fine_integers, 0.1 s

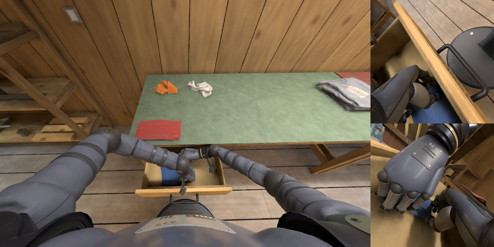R 411 19 693, -1 47 -88, -2 88 47, 17, tips 15 30 124, 21 62 125, 4 63 125, -13 65 123, -29 66 110. L 304 16 692, -1 47 -88, -2 88 47, 19, tips 15 -30 124, 21 -65 125, 4 -64 125, -12 -63 122, -28 -66 110. Base. Head 0 52. Camera 125 0 1453, 62 0 -79, 0 -100 0
41098,1891,69279,368,-30390,-7624,1716,1528,3035,12418,2090,6164,12523,379,6338,12533,-1271,6522,12260,-2857,6609,10998,30446,1638,69208,410,-30394,-7644,1909,1499,-3042,12406,2096,-6471,12549,412,-6431,12472,-1240,-6296,12162,-2804,-6635,11008,0,0,0,5,9069

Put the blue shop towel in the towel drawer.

41084,1822,69324,383,-30381,-7621,2576,1527,2675,12405,2069,6770,12516,376,6732,12512,-1276,6716,12199,-2782,6785,10907,30546,1507,69274,419,-30403,-7637,2542,1496,-2684,12397,2117,-6776,12495,404,-6614,12472,-1219,-6704,12120,-2751,-6928,10948,4,0,-1,-1,9068
